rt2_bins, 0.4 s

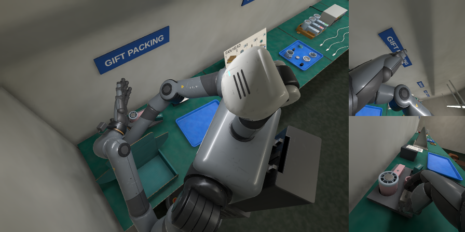R 540 -87 823, 34 -22 -92, -54 -84 0, 47, tips 17 16 124, 26 78 125, 6 80 125, -13 40 66. L 408 -45 1291, -46 -86 23, -84 50 19, 28, tips 58 -103 74, 33 -143 96, 6 -153 101, -22 -144 97. Base. Camera 121 270 1838, 21 -45 -87, -89 -45 2

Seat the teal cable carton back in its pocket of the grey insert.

0 132 114 178 138 124 141 211 129 138 126 127 122 127 128 122 127 128 128 128 128 128 128 128 128 128 180 128 128 128 128 128 128 128 128 128 128 128 128 128 128 128
